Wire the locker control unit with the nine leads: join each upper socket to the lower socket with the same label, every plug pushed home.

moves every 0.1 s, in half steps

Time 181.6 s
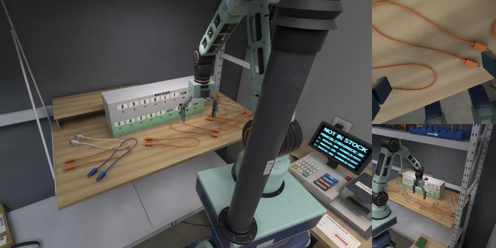C532 R520618450500600500594500534138e543488390

R500500500500500500460
R498488499500500500460
R493472497500498500460
R477466488504490501460
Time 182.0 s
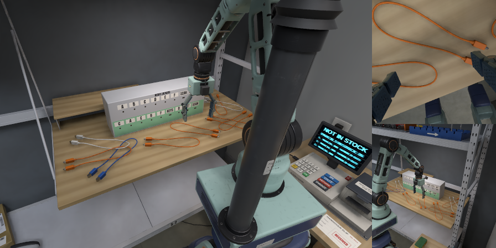C532 R519614450500600500594500535108e544488388

R458476477509476506460
R444490469511464509460
R439504465511454511460
R435510468510448513460
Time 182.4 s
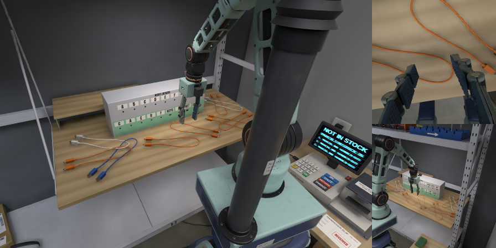C532 R506613443492599508579502561050e545485382

R435510474511448515473
R435508478510448519500
R437506481509450521500
R436504487510450519500
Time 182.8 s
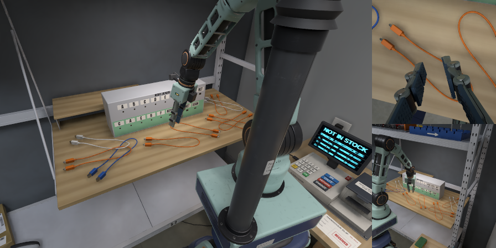C532 R492614439476597509550504586030e546485382

R435500491509448516500
R434498493508446512500
R433498495506446507500
R433498495503450503500
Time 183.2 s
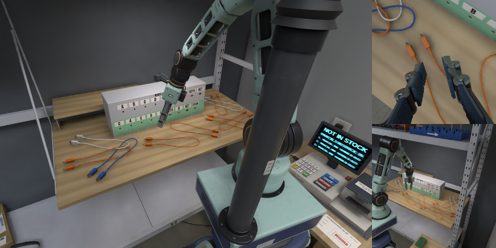C532 R480614438467594504517502599030e545487388

R434500497503458503500
R444504499503472503500
R460510499501486503500
R477510499
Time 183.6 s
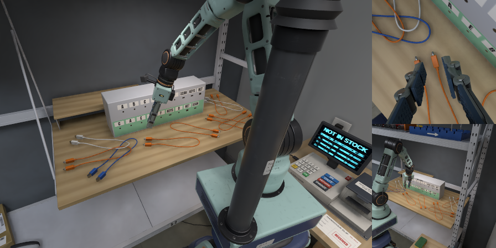C532 R467616438466594497494500600030e541491396

hold
R498500499
hold
hold
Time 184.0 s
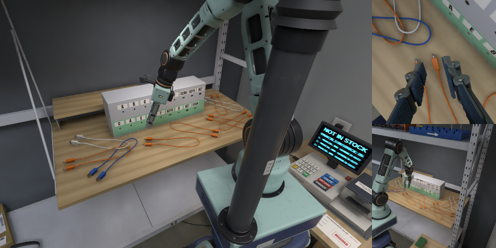C532 R467616438466594498494500600030e540492396

R500510500
R499526497500496500500
R498550495
R497568497500496500500
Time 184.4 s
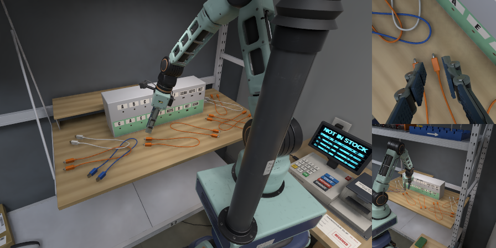C532 R466623437466594497492500600030e539494400

R499566497500496500500
R501550498
R501532498
R501522498
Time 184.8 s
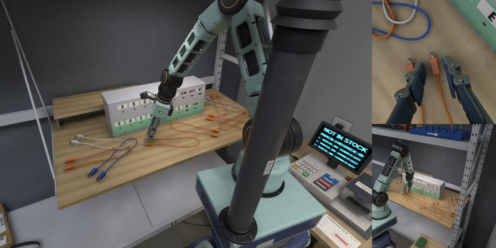C532 R466633437466594496491500600030e536500407

R500514500
R502510501
hold
hold
R500504500500500500470
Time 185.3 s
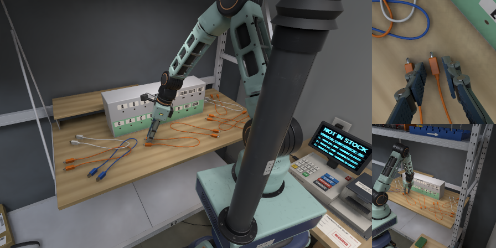C532 R466635437466594497491500600030e536501409

hold
hold
hold
hold
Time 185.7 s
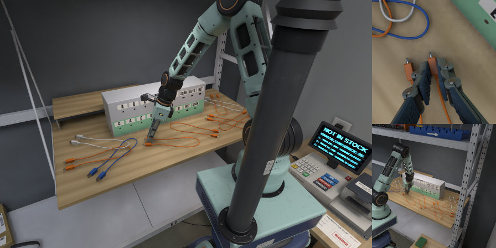C532 R466635437465594497491500600012e536501409

hold
R500498500
R500488496
R497476492501504498500
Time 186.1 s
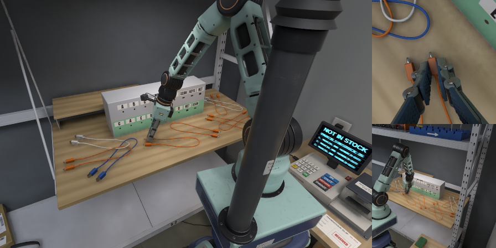C532 R466634436466594497491500600012e536500408

R496474488499516497500
R494478483498528495500
R495484481497540492500
R495486481498548488500
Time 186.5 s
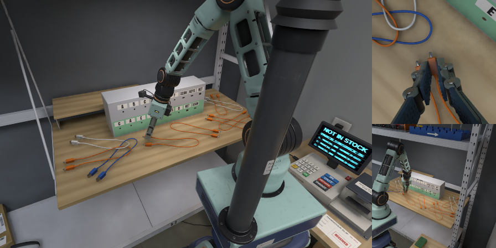C532 R465630434468595500506501600012e532495399

R493488480498552488500
R491488479500554489500
R487486480502556490500
R481482482503558493500
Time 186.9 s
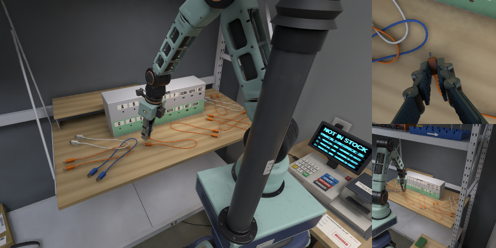C532 R463627429479597512548500587012e522493383

R474482490506556500500
R467484497510554506500
R467492508511548511500
R468502515508540512500
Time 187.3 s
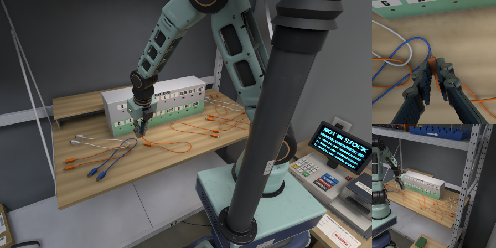C532 R457623428483595525579498562012e514493370

R476510523505526509500
R482512523505512504500
R490508513
hold
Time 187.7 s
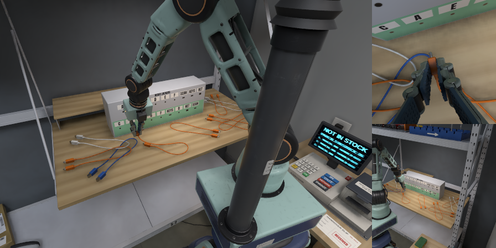C532 R453625432482594530586500552012e509496369

hold
hold
hold
R500498500
Re507508494
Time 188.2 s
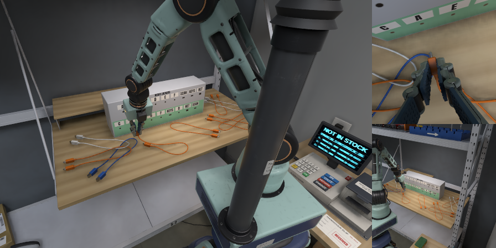C532 R453625432482594530586500552012e509496369

Re514514493
Re518518492
Re518520492
Re521524491
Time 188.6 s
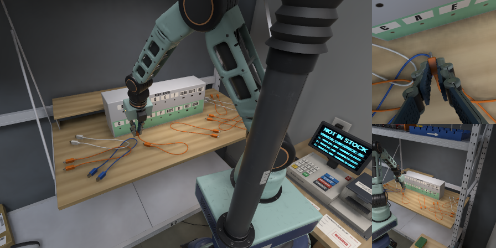C532 R453625432482594530586500552012e512500367

Re523526492
Re523526492
Re520526493
Re517524494
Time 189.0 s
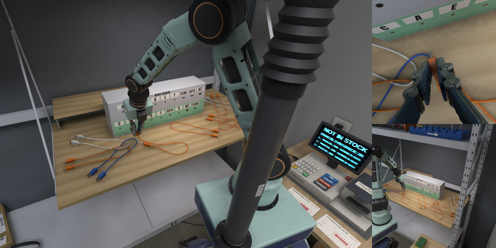C532 R453625432482594530586500552012e517505365

Re515522495
R498502499e512518496
Re507514499
R500502500
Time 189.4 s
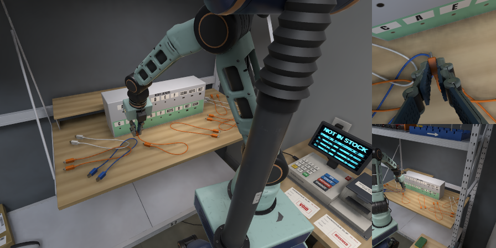C532 R453625432482594530586500552012e520509364

hold
hold
hold
R491502516498500499500
R482502529
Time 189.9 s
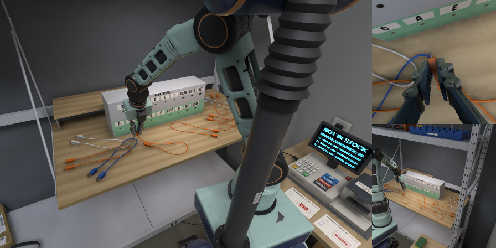C532 R453625432482594530586500552012e519510365

R474502537497500501500
R478500534
R483498526499498502500
R489500517
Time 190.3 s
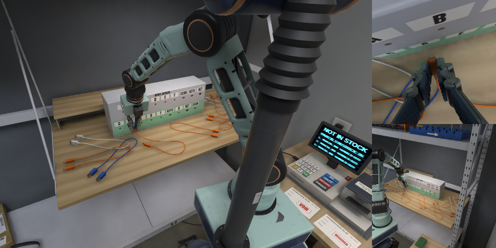C532 R448626440482594528585501552012e515513370

R491500511
R491500511
R493500512
R494502510
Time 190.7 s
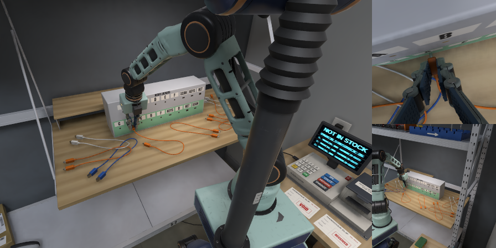C532 R446625443482594528585501553012e513514371

R494502509
hold
hold
R494502510
R492502514
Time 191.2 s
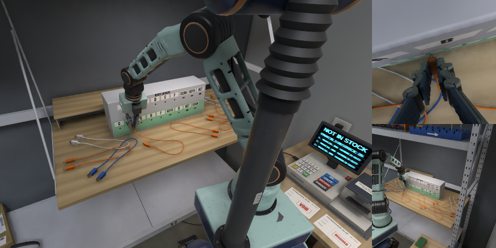C532 R446625443482594528585501553012e513514372

R489502517
R488502519
hold
R492502514
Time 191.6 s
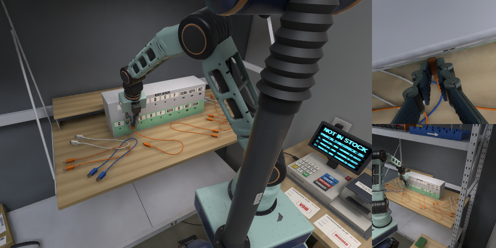C532 R445625444482595527585501552012e512515373

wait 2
R499502504
R503502497
R504502495
hold
